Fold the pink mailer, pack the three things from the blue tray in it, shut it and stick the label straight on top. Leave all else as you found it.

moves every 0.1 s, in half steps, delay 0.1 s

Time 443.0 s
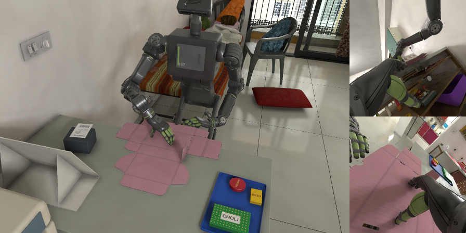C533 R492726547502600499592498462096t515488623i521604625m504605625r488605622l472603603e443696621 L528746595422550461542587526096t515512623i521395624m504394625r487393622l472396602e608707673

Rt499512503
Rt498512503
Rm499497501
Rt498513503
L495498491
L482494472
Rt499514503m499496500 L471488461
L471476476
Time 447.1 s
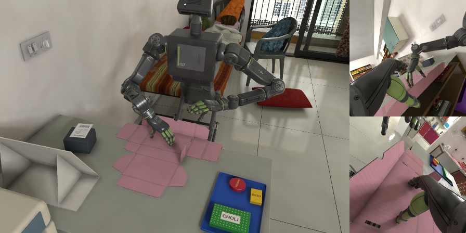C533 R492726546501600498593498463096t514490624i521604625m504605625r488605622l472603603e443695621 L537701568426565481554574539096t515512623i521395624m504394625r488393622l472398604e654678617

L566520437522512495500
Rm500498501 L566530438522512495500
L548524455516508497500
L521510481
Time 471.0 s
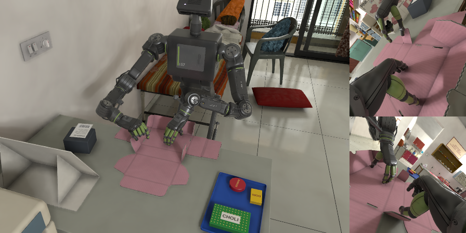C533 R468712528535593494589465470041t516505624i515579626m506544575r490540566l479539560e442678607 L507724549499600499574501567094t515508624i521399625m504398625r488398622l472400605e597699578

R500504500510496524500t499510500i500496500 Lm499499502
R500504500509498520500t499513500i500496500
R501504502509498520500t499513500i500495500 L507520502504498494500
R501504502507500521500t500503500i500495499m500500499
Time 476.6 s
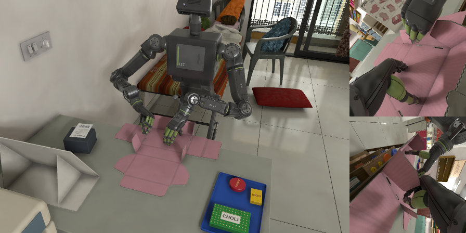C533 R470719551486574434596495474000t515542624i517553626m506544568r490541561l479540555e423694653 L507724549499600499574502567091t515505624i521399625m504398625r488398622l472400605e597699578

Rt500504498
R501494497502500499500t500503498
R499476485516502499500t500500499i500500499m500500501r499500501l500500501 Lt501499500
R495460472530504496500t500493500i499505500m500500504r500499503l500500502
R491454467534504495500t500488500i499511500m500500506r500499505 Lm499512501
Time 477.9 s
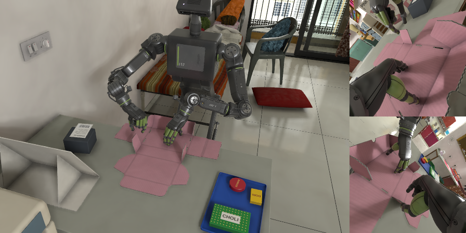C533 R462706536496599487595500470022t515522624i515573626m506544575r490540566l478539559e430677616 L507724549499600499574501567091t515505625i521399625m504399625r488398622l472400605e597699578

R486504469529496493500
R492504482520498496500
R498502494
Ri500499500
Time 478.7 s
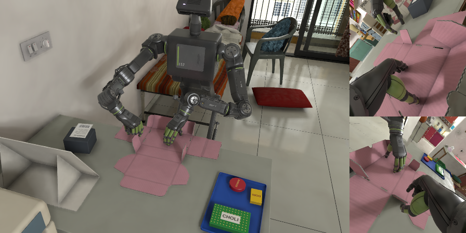C533 R459707530502600508596500473024t515520625i515574626m506544575r490540566l478539560e440666602 L507724549499600499574501567091t516505625i521399625m504399625r488398622l472400605e597699578

R508534498t500505500i500495500 Lt500498500
R508536498t500507500i500494501
R508524499t500506500i500493500m500500501
R506510500t500506499i500494499m500500499r500500499l500500499
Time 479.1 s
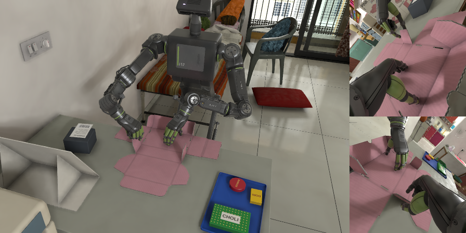C533 R460714530502600508596500473015t515526625i515569626m507544574r490540566l479539559e442668602 L507724549499600499574502567091t515505624i521399625m504399625r488398622l472400605e597699578

R508500498t500505500i500493500m500500501r499500500l500500501
R508498499500502500500i500495500l500500501
R508496499t500503500i500495500r500500501
R506498500500502500500t500505500i501494500
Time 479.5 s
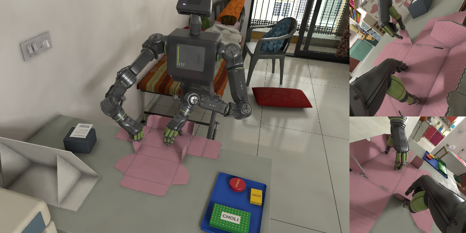C533 R462715530502600508596500472005t515532625i515561626m507544574r490540566l479539560e443669602 L507724549499600499574502567091t515505624i521399625m504399625r488398622l472400605e597699578

R508498498t500505500i501495500
R506498498t500505500i501494500
R506498500t500505500i501495500l500500499
R504498501t500505500
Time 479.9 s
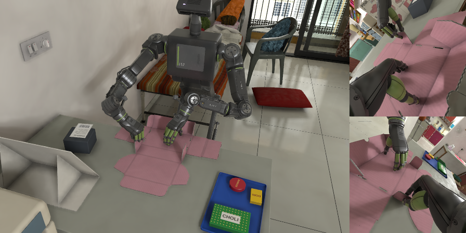C533 R463715529502600508596500472000t515537625i516555626m507544575r490540567l479539560e443669602 L507724549499600498574502567091t515505624i521399625m504399625r488398622l472400605e597699578

Rt500503499i500496499m500500499r500500499
Rt501507497i501492497m500500498r500500498l500500499
Rt502511495i502488495m500500497r500500497l501500497
Rt501512495m500500497r500500497
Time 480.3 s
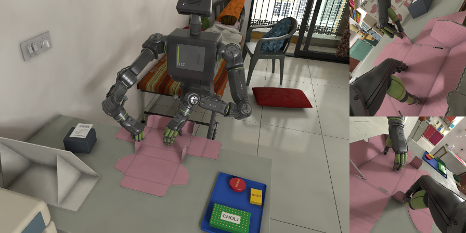C533 R463715529502600508596500472000t515539625i517552626m507544573r490540565l478539559e443669602 L507724549499600499574502567091t515505624i521399625m504399625r488398622l472400605e597699578

Rt501512496i502488496m500500497r500500497l501501497
Rm500500497r500500497
R502496508492500502500m500500497r500500497l500500498
R505492515481502506500m500500497r500500497l500500498 Lm498511502
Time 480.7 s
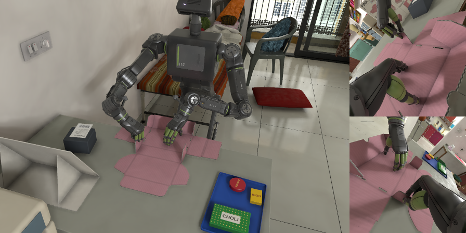C533 R463715529502600508596500472000t515539624i517552626m507544569r490540561l479540555e442671603 L507724549499600498574502567091t515505624i521399625m504399625r488398622l472400605e597699578

R507490523471502507500
R509490529467500509500m500500497r500501497l500501498
R510492530465500509500 Lm498509502
R512492530465500509500t502513496m500500497l500501498
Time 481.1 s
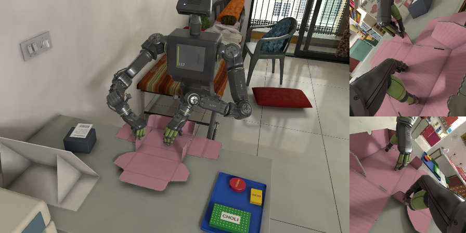C533 R464714532497599489596500471000t515539624i517552626m507544566r490540559l479540553e434679613 L507724549499600498574502567089t515505624i521399625m504402625r488398622l472400605e597699578

R512494532465500509500m500501498r499501499e463528567 Lm499504502
R511496534465498509500 Lm499502502
R511500534465498507500 Lm499499502
R513502534465498507500m500501499r500502499l500501499 Lm498495502
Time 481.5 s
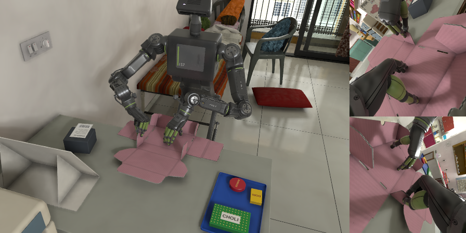C533 R466713538489592463596500471000t515539625i517552626m507545563r490541557l478541551e426685628 L507724549499600498574502567085t515504624i521399625m504408625r488398622l472400605e597699578

R515510539468500506500 L508522499m498492502
R517518545472500505500 Lm498488502
R517528545478498503500 Lm498485501
R515536539484496501500 Lm498483501
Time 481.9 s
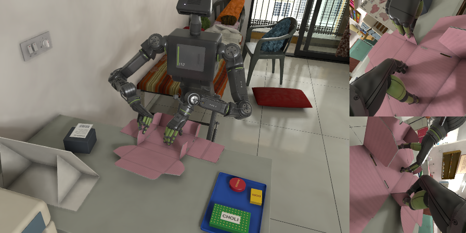C533 R468714545485579441596497472000t514539625i517552626m507546563r490543556l478542551e423691644 L507724549499600499574501567084t515503625i521399625m504411625r488398622l472400605e597699578

R511532526492498501500 Lt500501500m497481501
R504518511t502512496i502488495 Lt500502500m497480500
Lt500503499m498483499
Lt500503499
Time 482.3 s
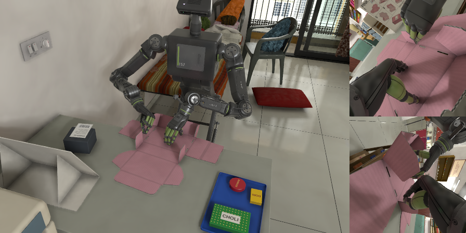C533 R470719551485574434596495473000t514541624i518550625m507546563r490543556l478542550e422694653 L507724549499600498574501568091t515504625i521399625m502396626r488398622l472400605e597699578

hold
Lt500502500m500494500
Lt500500501
R499502496t502506498i499494498m500500499r500501499 Lt501498501m501498501
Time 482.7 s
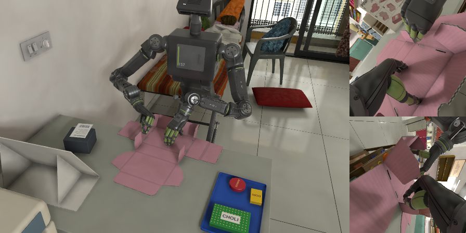C533 R470719551485574434596495473000t513541624i518550625m507546563r490543556l478542550e422694653 L507724549500600499573501568095t515506624i521399625m503393625r488398622l472400605e597699578

Rt502503499i499497499m500499501r500500501l501499501 Lm501499501
R501500496m500499503r500499502l501499502 Lm501500501
Rm500499504r500498503l501499503 Lt500498500m501501501
Ri501497499m500499504r500499503 Lm501502501
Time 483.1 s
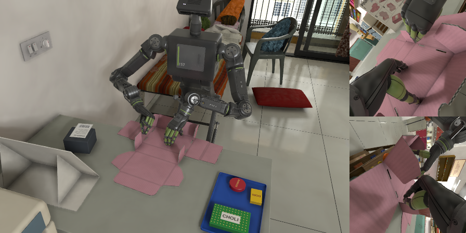C533 R470720551485574434596495473000t513540624i517551625m507545564r490543557l478541551e422694652 L507724549500600499573501568095t516506625i521399625m503393625r488398622l472400605e597699578

R499494498504502499500t502503499 Lm501503501
R502474493518510496500t501500499i500501500m500500503r500500502l500500502 Lm501504502
R502456487532518494500t501496500i499508501m500500505r500499505l500500503 L503522501m501505502
R498454480537518492500t501490500i498518502m500500506r500500504l500498505 Lm501506502
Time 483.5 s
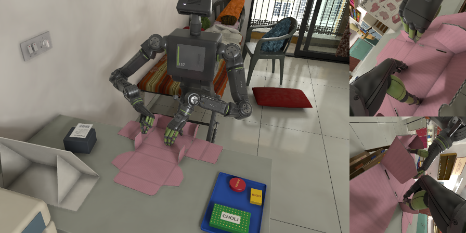C533 R470716550484580442595496468000t513538624i518550625m507544568r490542560l479541554e423692646 L507724549500600499573501568095t516506624i521399625m503394624r488398622l472400605e597699578

R493458473541514489500t501495500i498513502 L505524503m501506502
R486462464542508486500t500490500i498516500r500500502 Lt499497501m502507502
R482470458539502485500t500496500i499504498l500500501 L505526503m502508502
R481478454539500485500t501492500i500506498
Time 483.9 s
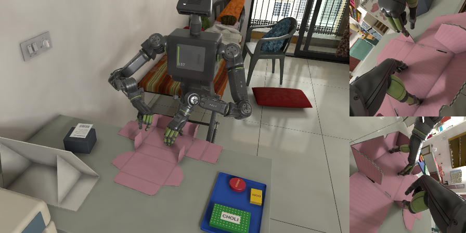C533 R468709546486593467591499459009t514531624i515565627m507544574r490541564l478539559e425687633 L507724548500600498573501568095t516507624i521399625m504395625r488398622l472400605e597700578

R481488454539498483500i500503499r500499501 L506528504m501509503
R481498454539498483500t500497500
R482510458535500484500t500503500i500499500 L506530506m501510503
R489524472524500490500t501511498i501492498m500500499r500500499l501500499 Lt498495501
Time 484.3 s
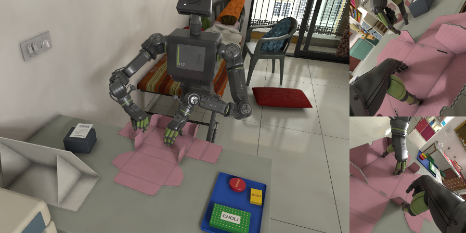C533 R464707536500600499592500460018t515524624i515570625m507544574r490540566l478539559e434675612 L507724548499600498573502568096t516508624i521399625m504396625r488398622l472400605e597700578

R493536485511500496500t500504500i500496500m500500501r499500500l501500500 L506532506m501510503
R496540493t500503500i500497500m499500500r499500500 L506534506m501511503
R499534496t499496501i499504501m500500501r500500501l500500501
R499520498t500502501i500498501 Lt498495501m501511502
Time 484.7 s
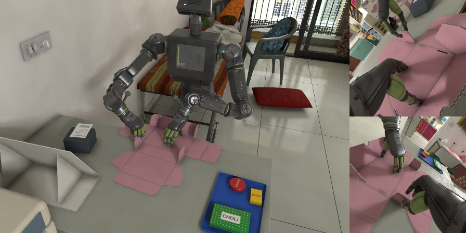C533 R463714533504600508592500460010t515530624i516565625m506544574r490540566l479539559e437676609 L507724548499600498573502568096t516508624i521399625m504396625r488398622l472400605e597700578

Rt500503500 Lm502512502
Rt500505500i500495500
R500498500t500507498i500492498r500500499 Lt497494501m502512502
Rt499500500i500498500 Lm502513502
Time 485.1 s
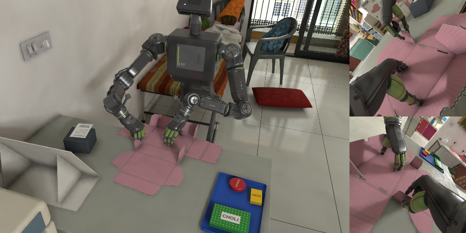C533 R463716533504600508592500460005t515533624i516563626m507544574r490540566l479539560e438676609 L507724548499600498573502568096t516509624i521399625m504397625r488398622l472400605e597700578

Rt500505498i501493498m500500499l500500499
Rt502514495i503485494m500500497r500500497l500500497
Rt500501501i500497501m499500500r500500501l501500500 L509534508
Rt500494502i499506502r500500501 Lm501514503
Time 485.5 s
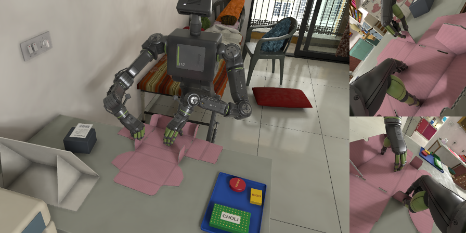C533 R463716533503600508592500460000t515539622i517554623m507544573r490540565l478539559e437676609 L507724548499600498573502568096t515509624i521399625m504397625r488398622l472400605e597700578

Rt501505498i501495497m499500500r500501500l501500500
Rt502523491i504478489m500500497r500500497l500500498
Rt503529487i505473486r500500497l500500497 Lt497494501
Rt503525488i504476488m501500497r500500497 Lm502515503
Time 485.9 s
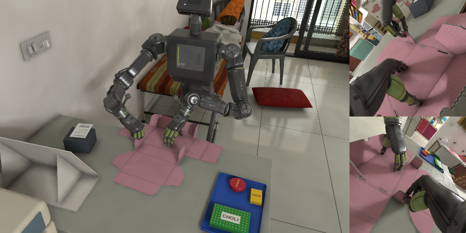C533 R463716533503600507592500460000t516540622i517553623m506544573r490541564l479539558e437676609 L507724548499600498573503568096t515509624i521399625m504397625r488398622l472400605e597700578

Rm501500497r500500497l501501498
Rm500500497r500500497l501501498
Rm500500497r500500497l500501498 Lm502516502
hold
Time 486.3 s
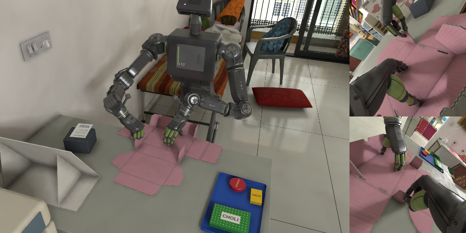C533 R463716533504600507591500460000t516541623i517552624m507544568r490540561l479540555e437676609 L507724548498600497573503568096t515509624i521399625m504397625r488398622l472400605e597700578

Ri505476487m500500497r500501497l500500498 Lt496493501
hold
R503498501496500501500m500500497l500501498 Lm502516502
R506496511487500506500
R509492520477500512500i505476487m500501498r499501499l500501499
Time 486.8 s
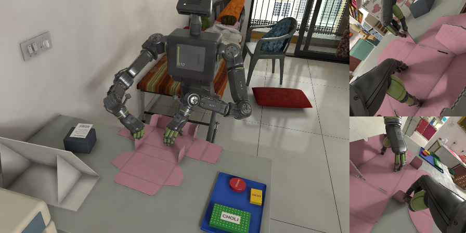C533 R463715533503600506591500460000t516541623i517552624m507544565r490541557l479540552e437676609 L507724548498600497573503568096t515510623i521399625m504398625r488398622l472400605e597700578

R512490525469502514500 Lm502516502
R515492527466500513500
R516492529466500513500 Lm501516502
R516494529466500513500 Lm500515502
